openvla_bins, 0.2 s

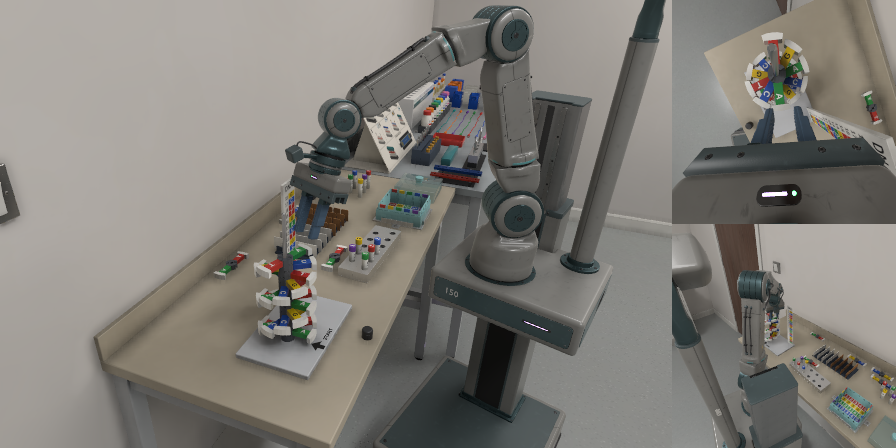R -57 11 964, -28 93 23, -75 -37 55, 28. Base. Camera 1491, 2 -89 -46

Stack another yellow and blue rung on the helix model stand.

143 110 156 126 152 140 65 128 128 128
